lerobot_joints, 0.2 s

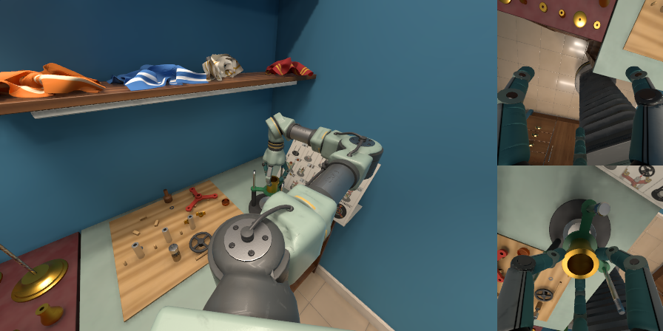R joints 86 136 -87 94 -122 110 -27, -9 -703 184, 0 0 -100, -64 77 0, 52, tips 0 -33 146, 30 17 146, -30 17 146. L joints 111 9 -88 90 -108 116 -47, 451 -29 325, 0 0 -100, 0 -100 0, 142, tips 0 82 147, 71 -41 147, -71 -41 147. Torso joints 376. Base. Head -84 32. Camera 32 -93 632, 9 -84 -53, -99 -10 0
{"right_j1.pos": 85.8, "right_j2.pos": 135.6, "right_j3.pos": -86.6, "right_j4.pos": 93.9, "right_j5.pos": -122.4, "right_j6.pos": 109.7, "right_j7.pos": -26.7, "right_grip.pos": 36, "right_thumb_x.pos": 0.0, "right_thumb_y.pos": -33.0, "right_thumb_z.pos": 146.3, "right_index_x.pos": 29.6, "right_index_y.pos": 17.2, "right_index_z.pos": 146.0, "right_middle_x.pos": -29.7, "right_middle_y.pos": 17.2, "right_middle_z.pos": 146.0, "left_j1.pos": 110.6, "left_j2.pos": 8.9, "left_j3.pos": -88.4, "left_j4.pos": 89.6, "left_j5.pos": -108.4, "left_j6.pos": 116.3, "left_j7.pos": -46.9, "left_grip.pos": 100, "left_thumb_x.pos": 0.0, "left_thumb_y.pos": 82.0, "left_thumb_z.pos": 146.6, "left_index_x.pos": 71.1, "left_index_y.pos": -41.0, "left_index_z.pos": 146.5, "left_middle_x.pos": -71.1, "left_middle_y.pos": -41.0, "left_middle_z.pos": 146.5, "t1.pos": 376.0, "forward.pos": 0.0, "left.pos": 0.0, "turn_left.pos": 0.0, "pan.pos": -84.0, "tilt.pos": 32.1}

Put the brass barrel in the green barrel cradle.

{"right_j1.pos": 89.1, "right_j2.pos": 135.4, "right_j3.pos": -90.1, "right_j4.pos": 94.1, "right_j5.pos": -124.2, "right_j6.pos": 108.4, "right_j7.pos": -25.9, "right_grip.pos": 26, "right_thumb_x.pos": 0.0, "right_thumb_y.pos": -18.8, "right_thumb_z.pos": 141.6, "right_index_x.pos": 12.0, "right_index_y.pos": 6.7, "right_index_z.pos": 139.3, "right_middle_x.pos": -12.4, "right_middle_y.pos": 6.5, "right_middle_z.pos": 139.3, "left_j1.pos": 110.5, "left_j2.pos": 9.0, "left_j3.pos": -88.4, "left_j4.pos": 89.7, "left_j5.pos": -108.5, "left_j6.pos": 116.2, "left_j7.pos": -46.9, "left_grip.pos": 100, "left_thumb_x.pos": 0.0, "left_thumb_y.pos": 82.0, "left_thumb_z.pos": 146.6, "left_index_x.pos": 71.1, "left_index_y.pos": -41.0, "left_index_z.pos": 146.5, "left_middle_x.pos": -71.1, "left_middle_y.pos": -41.0, "left_middle_z.pos": 146.5, "t1.pos": 376.8, "forward.pos": 0.0, "left.pos": 0.0, "turn_left.pos": 0.0, "pan.pos": -84.0, "tilt.pos": 32.1}
